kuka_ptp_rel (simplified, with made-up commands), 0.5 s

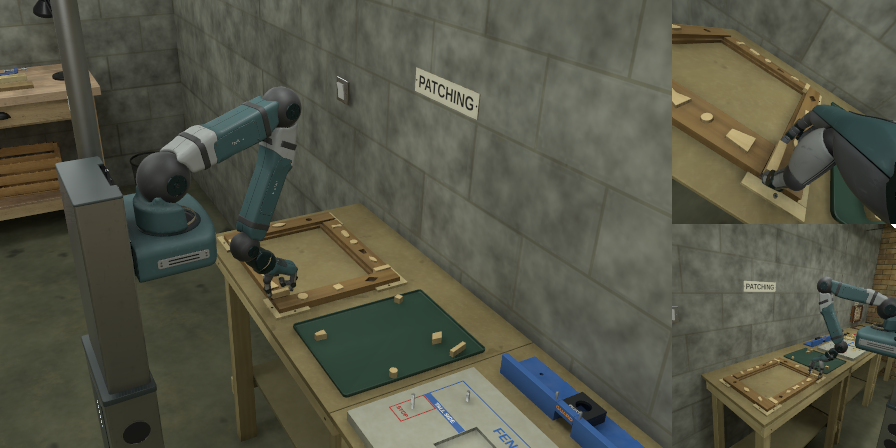R joints -15 69 139 -67 21, 371 113 43, 2 23 -97, 100 -2 1, 32, tips 15 14 125, 15 77 125, 6 43 68. Torso joints 862. Base. Camera -255 -1377 1073, 42 78 -46, 88 -47 0

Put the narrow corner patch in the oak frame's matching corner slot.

PTP_REL {A1 -0.05, A2 0.60, A3 -0.35, A4 -0.25, A5 0.05}
GRIP(16.6)
